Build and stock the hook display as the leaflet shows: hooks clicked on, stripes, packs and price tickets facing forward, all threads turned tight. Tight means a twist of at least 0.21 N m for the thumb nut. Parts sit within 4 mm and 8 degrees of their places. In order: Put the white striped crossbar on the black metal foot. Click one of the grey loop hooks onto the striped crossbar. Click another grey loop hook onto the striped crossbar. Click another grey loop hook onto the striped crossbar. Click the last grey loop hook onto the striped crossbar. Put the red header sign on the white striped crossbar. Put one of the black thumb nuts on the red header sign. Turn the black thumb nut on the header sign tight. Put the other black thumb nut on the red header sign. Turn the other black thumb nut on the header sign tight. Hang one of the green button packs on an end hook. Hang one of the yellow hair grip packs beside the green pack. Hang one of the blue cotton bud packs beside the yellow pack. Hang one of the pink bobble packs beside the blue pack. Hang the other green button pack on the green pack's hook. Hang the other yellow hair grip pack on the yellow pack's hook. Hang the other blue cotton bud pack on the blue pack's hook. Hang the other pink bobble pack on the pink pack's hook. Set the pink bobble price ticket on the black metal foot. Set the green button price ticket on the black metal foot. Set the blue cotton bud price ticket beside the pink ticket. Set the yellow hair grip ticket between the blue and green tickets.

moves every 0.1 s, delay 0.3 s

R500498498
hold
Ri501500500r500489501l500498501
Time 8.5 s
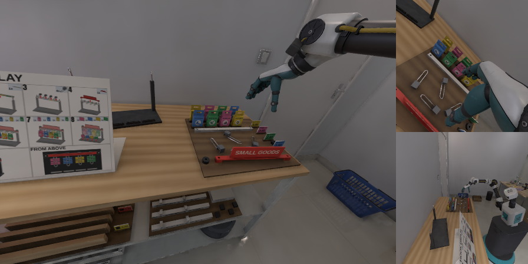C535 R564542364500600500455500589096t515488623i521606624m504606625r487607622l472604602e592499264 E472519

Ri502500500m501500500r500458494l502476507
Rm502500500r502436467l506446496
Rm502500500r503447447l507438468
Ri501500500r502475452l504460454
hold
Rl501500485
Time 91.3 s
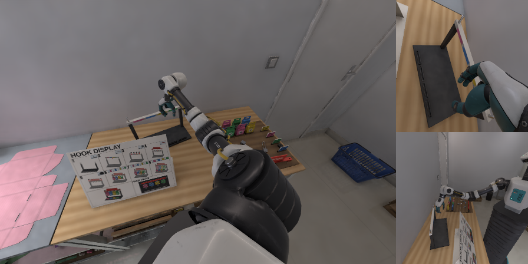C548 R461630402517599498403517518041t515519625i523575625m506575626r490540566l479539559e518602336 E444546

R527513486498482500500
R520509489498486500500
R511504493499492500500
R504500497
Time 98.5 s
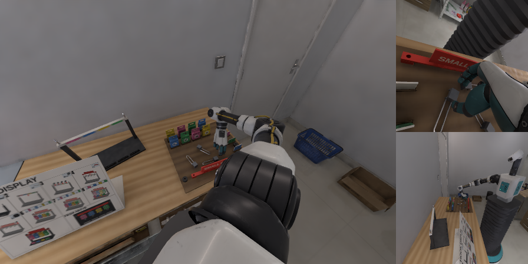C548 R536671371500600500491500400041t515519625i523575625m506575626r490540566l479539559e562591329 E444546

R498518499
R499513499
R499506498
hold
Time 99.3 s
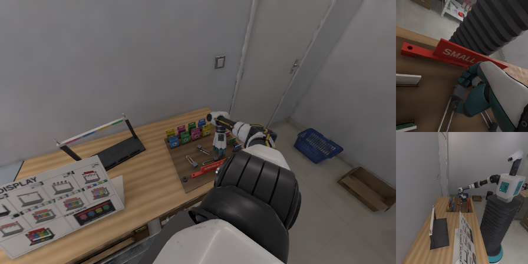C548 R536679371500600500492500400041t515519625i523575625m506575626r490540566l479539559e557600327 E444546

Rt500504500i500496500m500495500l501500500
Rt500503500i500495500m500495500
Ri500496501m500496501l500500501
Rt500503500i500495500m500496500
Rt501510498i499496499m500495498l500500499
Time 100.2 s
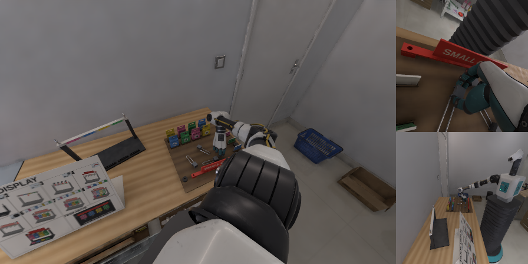C548 R536679371500600500492500400023t515527624i524566626m506566626r490540566l479539559e557600327 E444546

R477468511501513497500t502522492m500488495
R463466517501521497500t502520494i498489497m500489496r500500497
R453466519502525496500t501518494i498490497m500490496r500500497l500500498
R448468518502527495500t501517495i499491498m500491497l500500498
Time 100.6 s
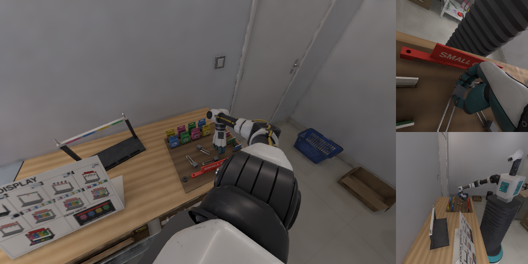C548 R533671373502600501487501401021t515529624i524565625m506565625r490540562l479539556e559594329 E444546

R445470517502528495500t501515496r500501497
R444471516501528496500i499492498m499492497l500501498
R444473514501528496500t501514496m499492497
R444474513501528496500t501513496i499494498m499493497r499501499
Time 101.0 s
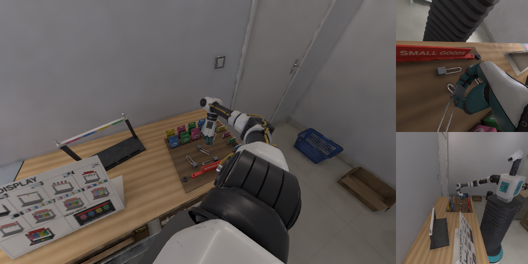C548 R514658381509600502452506412022t515529624i524565626m507565625r491540559l479539553e549595333 E444546

R445475513501528496500t501513497m500494498l500501499
R449477512501526497500r499502499
R456480509502523498500t501517495i499492498m500492497l500501500
R464484507502520498500t502518495i499491498m500491497l500501500
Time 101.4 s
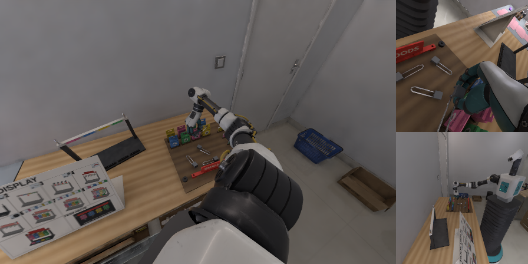C548 R491647387515599498422510438022t515528624i523565625m506565625r490541557l479540551e534599336 E444546

R472487505502516499500
R481490503502511500500t501517495i499492498
R491494500t501516496m499492497r500501500
Rt501514496i499493498m499493497
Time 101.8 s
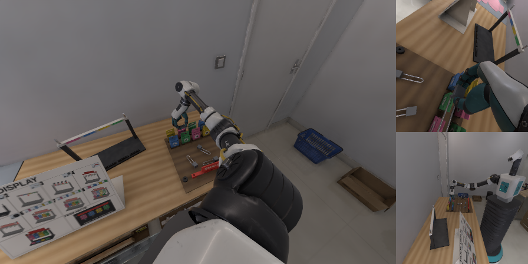C548 R473640392517598494407514467022t515528624i524565626m507565625r490542556l478542551e523601336 E444546

Rt501513496i499494498
R501498498500500500500t501513497m500494498
Rt501512497 B502503502
Rt502516496i499493498m500493498 B508511507
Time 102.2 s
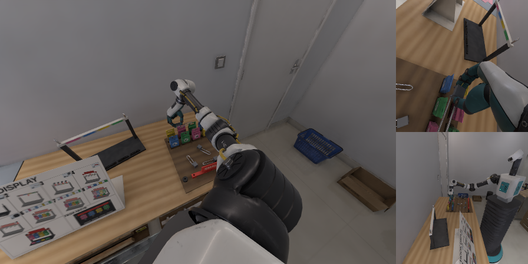C548 R470639393516598494405514474022t515528624i524565626m506565625r490543556l478542551e522601336 E444546

Rt502517495m499492497 B516522514
B523533520
Rt502516496 B529541525
B532546529
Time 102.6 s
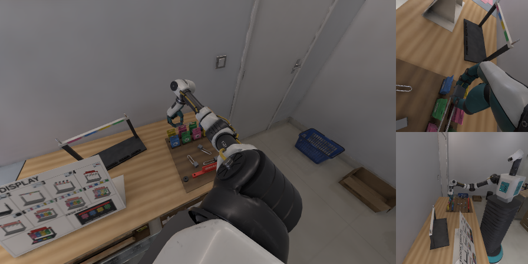C548 R468638392516599494404513474022t515528624i524565625m507565626r490543556l478542551e516601335 E444546

B533549530
B533548530
B530542527
Rt501515496m500493497 B525535522
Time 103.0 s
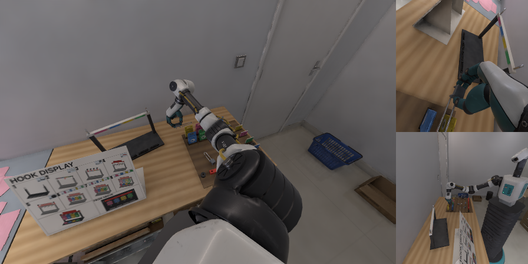C548 R469638392516598494405514473022t515528624i523565625m506565626r490543556l478542551e518601335 E444546

R504499500 B518526516
B510514509
hold
hold
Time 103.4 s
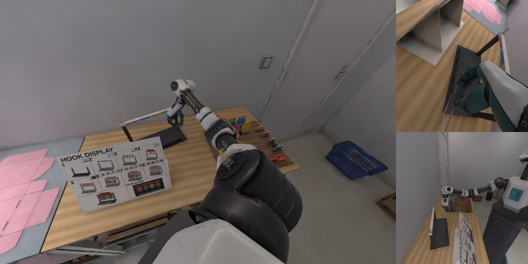C548 R471639393517598494405515473022t515528624i523565625m506565625r490543556l478542551e523601336 E444546

hold
hold
hold
hold
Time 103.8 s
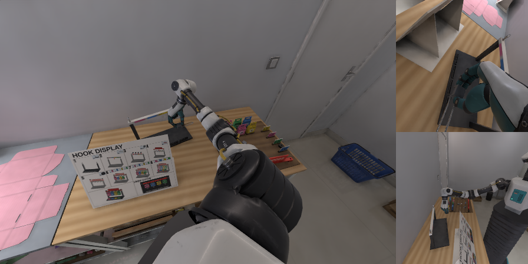C548 R471639393516599494405514474022t515528624i523565625m506565625r490543556l478542551e522601336 E444546

hold
hold
hold
hold
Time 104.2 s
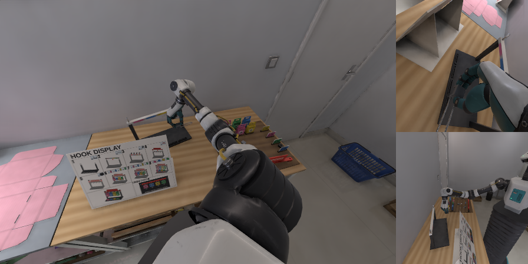C548 R470639393516598494405514474022t515528624i523565625m506565625r490543556l478542551e522601336 E444546

R490494500501506500500
R478489502501512500500
R466485503502519500500
R459482505503524499500
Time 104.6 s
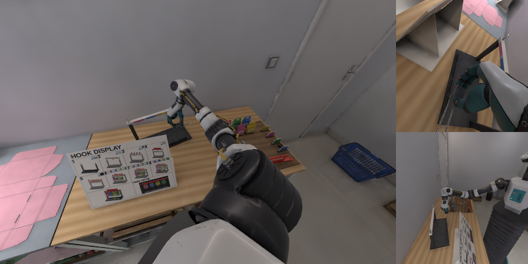C548 R469639393516598494404514474022t515528624i523565625m506565625r490543556l478542551e520601336 E444546

R454479505504528500500
R452478505504530501500
R452478505504531501500t500515496m500493498
R452478504505531501500
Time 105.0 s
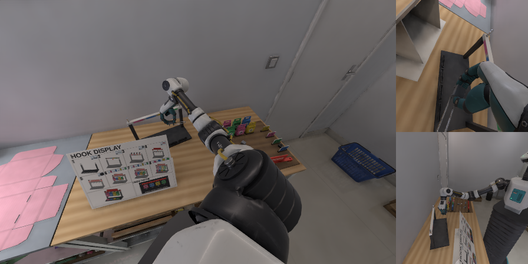C548 R455633395515599492401515504022t515528624i523565625m506565625r490543556l478542551e508602334 E444546

R452479503505531502500
R454483503505530502500
R457490504506529502500t501514496i500494498
R458496504506528502500t501513496
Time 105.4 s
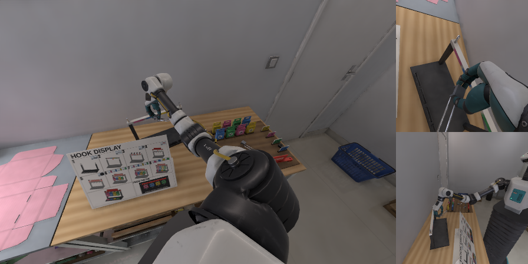C548 R434624398509599492413512548022t515528624i523565625m506565626r490543556l478542551e489601329 E444546

R464502503506524503500m499493498
R470505503505519503500
R483511502504512501500t502516496i499493499m499492497
R493513500t502518495i498491498m500491496
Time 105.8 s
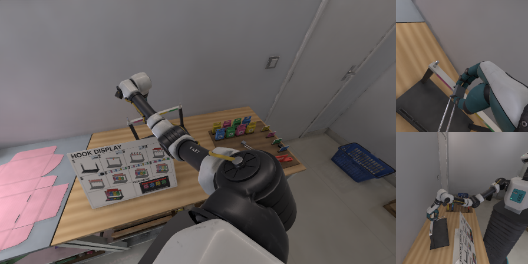C548 R416622400503600496439505579022t514528624i524565625m507565626r490543556l478542551e473596321 E444546

R499511498501502500500t502519495m500490496
Rt502517495m500491497
Rt501516496i499492498m499492497
Rt501515496i499493498m499493497
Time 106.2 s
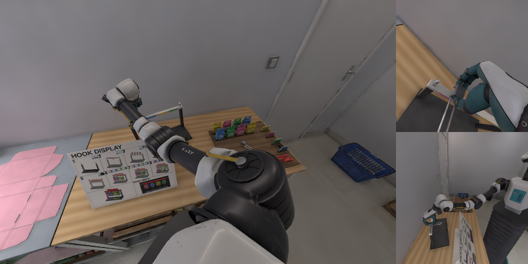C548 R409627402501600500452501588022t515528624i524565626m506565626r490543556l478542551e469594319 E444546

Rt501514496
Rt501513497i500494499m500494498
Ri500494498
R502498498
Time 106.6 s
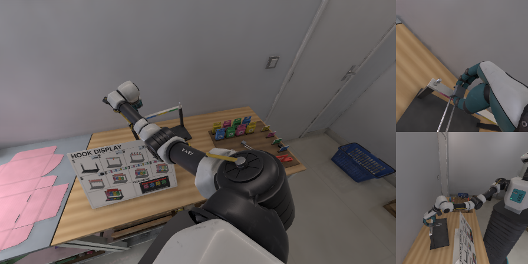C548 R409627402501600500452501588022t515528624i523565626m506565626r490543556l478542551e469595319 E444546

Rt501512497
Ri499495499m500494498
hold
Rt501513497i499494499
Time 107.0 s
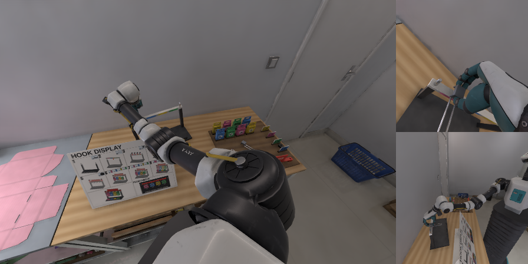C548 R409627401501600500452501588022t515528624i524565625m506565626r490543556l478542551e470595319 E444546

R499499499501499499500
R498502499503498497500
R497504498503498496500t501511497i499495498
R499505498t501510497m500495498
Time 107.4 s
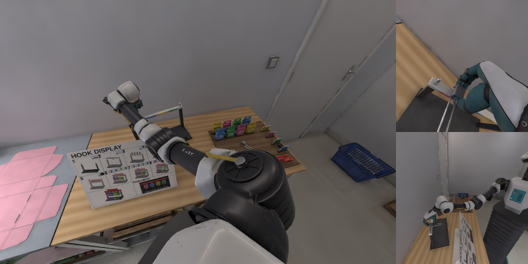C548 R409627402501600500452501588022t515528624i524565626m506565626r490543556l478542551e469595319 E444546

R500504498501500499500t501509498
R501504498t501511497
R500504498t502516495i499493498m499492497
R500504498t502519494i499492498m499491497
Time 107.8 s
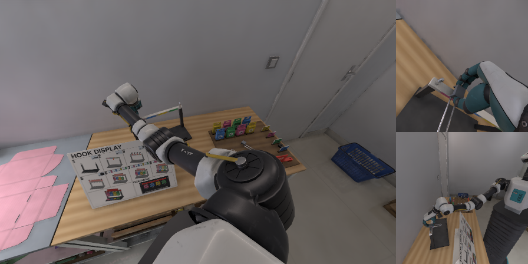C548 R409630402505600503450500587022t515528624i524565625m506565626r490543556l478542551e468594318 E444546

R500503498t502520494i499491498
Rt502521493i499490497m500490496
Rt502520494
hold
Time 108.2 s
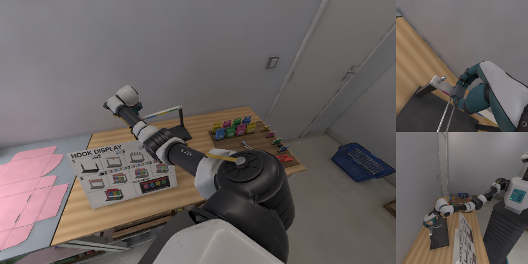C548 R409632402506600503450500587022t515528624i523565625m506565626r490543556l478542551e468595318 E444546

hold
R501499499t503529489i498486496m499486494
R501501498t505537483i498482494m499482492
R501503498t505538483
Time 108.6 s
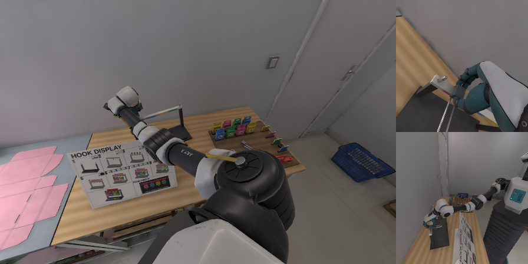C548 R409633402506600503451500587022t515528624i524565625m507565625r490543556l478542551e468595317 E444546

R501504498i497481493m499481491
R501506498t505536484i497482494m498482492
R500509499t504534485i497483494
R501511499t504532487i498484495m499484493
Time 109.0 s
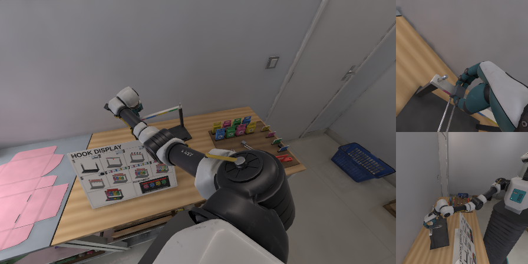C548 R409633402505600504451499587020t515529624i525565625m507565625r490543556l478542551e468596318 E444546

R501513498t504531488i498485495m500485494
R501515499t504530488i498486495m500486494
R501517499t503529489
R499500500500500499500m500486494
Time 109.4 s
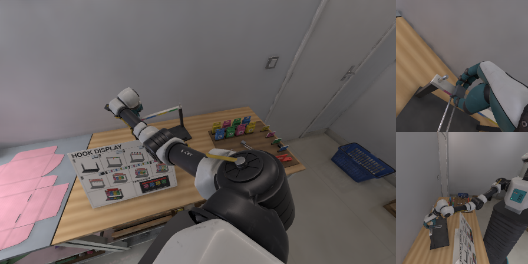C547 R408634403505600504451499587021t515528624i524564625m506564625r490543556l478542551e468595319 E444546

R500499499499500499500
hold
hold
hold
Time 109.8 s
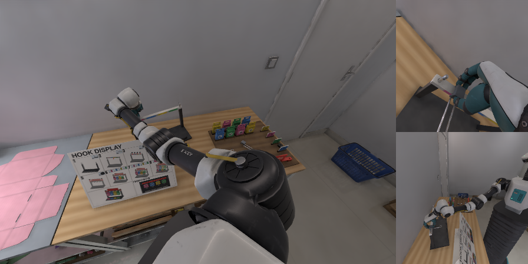C548 R408634403505600504451499587021t515527624i524563625m506563625r490543556l478542551e468595318 E444546

hold
R500498499t503531489i497486496m499486494
hold
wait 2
Rt503524492i499489497m500489496
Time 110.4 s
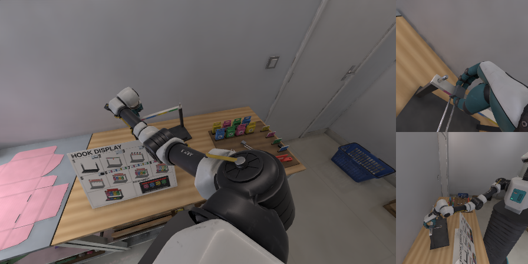C548 R408634402505600503451500587021t515527624i523564625m506563625r490543556l478542551e468595318 E444546

Rt501508498i500496499m500496499
Rt500499500i500501500m500501500
Rt500497500i500503500m500503500
Rt500496500i500505500m500505500
Rt500491500i500511500m500511500r500498503l501498502
Ri500508500m500509500r500499503l501497503
Rt500496500m500506500r500498507l500499504
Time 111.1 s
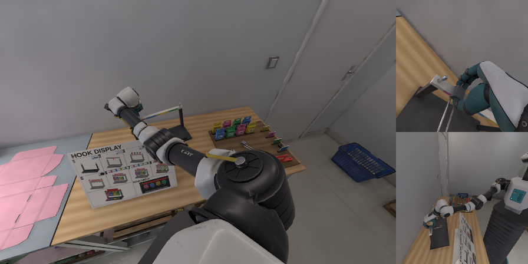C548 R409634402505600503451500587027t515524624i523567625m506567626r490543556l478542551e468595318 E444546

Rr500500504l500499503
Rt500502500r500500504l500500502
R500496498r500500502l500500502
R501488497r500500502l501500502
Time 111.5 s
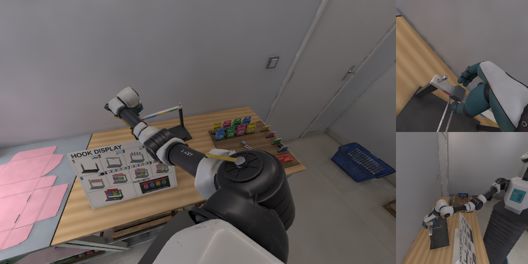C548 R409634402505600503451499587042t515517624i523574625m506575626r490541562l478540555e469595317 E444546

R503479498r500500502
R515475501499498500500l501500502
R530475505499495501500r500499501
R546484506498492502500r500499501l500500502
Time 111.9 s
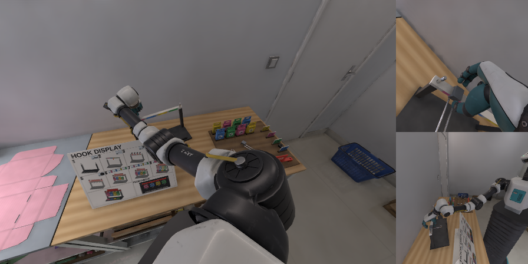C548 R409630402505600504451499587041t515519624i523574625m506575626r490541564l479539557e469595318 E444546

R557493504497490502500
R562500502497488502500
R562506500497488501500
R560511498497488501500
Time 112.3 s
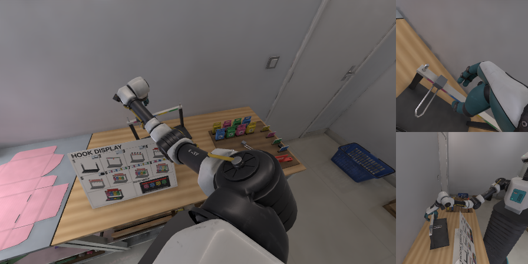C548 R426623404502600502442500581041t515519624i523575625m506575626r490540566l479539559e483603324 E444546

R556514497496489501500
R551515498496490500500
R544515499497491500500
R535514499498493500500
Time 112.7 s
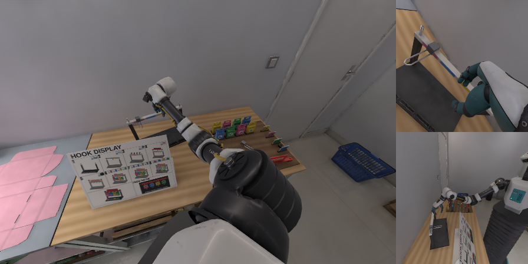C548 R450628404501600498429502570041t515519624i523575625m506575626r490540566l479539560e513609330 E444546

R527511499498495500500
R515505499
R505500499
hold
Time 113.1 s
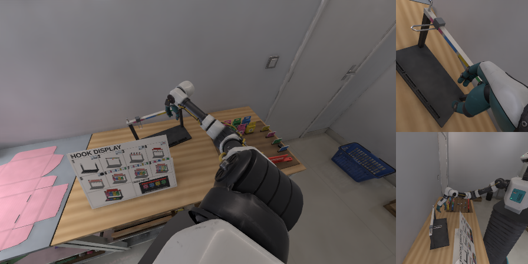C548 R465634404502600495422505562041t515519624i523575625m506575626r490540566l479539560e533605332 E444546

hold
hold
hold
R500499500
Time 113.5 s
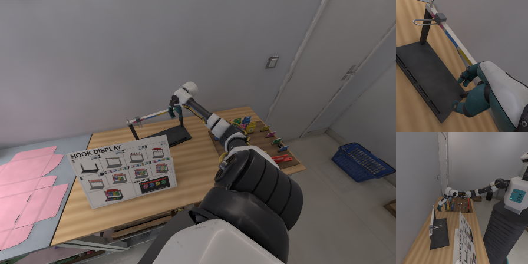C548 R467635404502600494421505562041t515519624i523575625m506575626r490540566l479539560e535605332 E444546

hold
hold
hold
B500500496
B500499484
